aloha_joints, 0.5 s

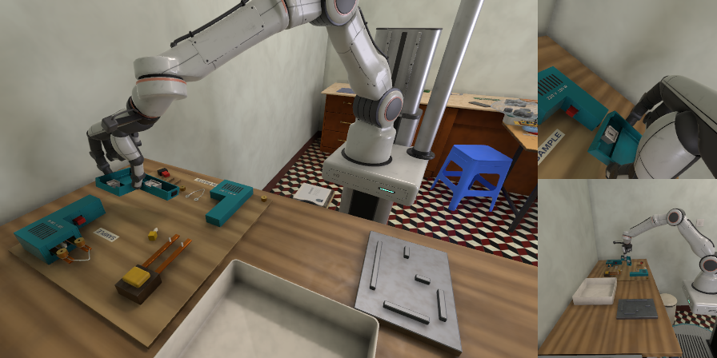R joints 26 36 79 -66 53 68, 681 -436 113, 2 -15 -99, 22 -96 15, 43, tips 22 23 176, 22 111 178, 9 64 90, -15 60 80, -31 59 73. Torso joints 479. Base. Camera 925 174 433, -71 -48 -51, -57 82 0
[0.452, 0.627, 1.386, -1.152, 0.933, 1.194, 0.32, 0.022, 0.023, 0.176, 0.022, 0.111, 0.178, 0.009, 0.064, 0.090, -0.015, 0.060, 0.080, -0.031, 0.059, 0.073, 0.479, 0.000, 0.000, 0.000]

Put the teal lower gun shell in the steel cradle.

[0.317, 0.367, 1.798, -1.495, 0.630, 1.786, 0.21, 0.024, 0.053, 0.171, 0.025, 0.080, 0.172, 0.009, 0.063, 0.090, -0.015, 0.061, 0.079, -0.030, 0.059, 0.073, 0.479, 0.000, 0.000, 0.000]
